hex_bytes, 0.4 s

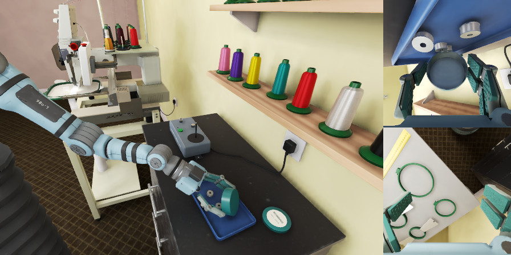R -216 354 -114, 0 100 0, 40 0 92, 120. L 102 487 387, 83 49 -27, 40 -20 90, 74. Camera 530, 1 52 86, 100 -1 0

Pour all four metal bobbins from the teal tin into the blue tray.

8008008008008008000008218007EC7E074C7EF755
